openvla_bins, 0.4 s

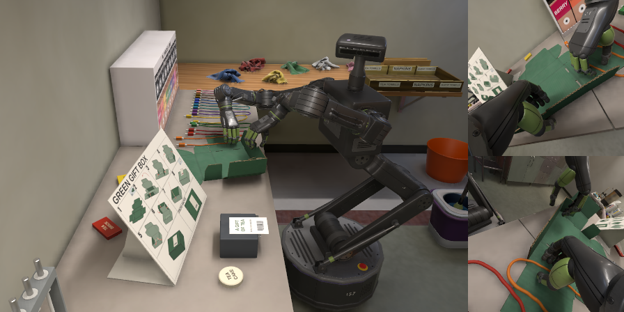R -5 -75 1755, -1 87 49, 34 46 -82, 26, tips 15 27 124, 21 67 125, 4 67 125, -12 68 122, -28 70 110. L 93 -49 1605, -11 89 45, 96 -2 27, 35, tips 15 -22 124, 21 -72 125, 4 -72 125, -12 -73 122, -27 -74 109. Base. Camera 804, 2 -87 -49

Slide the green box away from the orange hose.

128 128 128 128 128 128 71 127 127 129 129 128 129 128 128 128 128 128 128 128 128 128 126 134 130 128 128 128 93 128 128 128 128 128 128 128 128 128 128 128 128 128 128 128 128 128 128
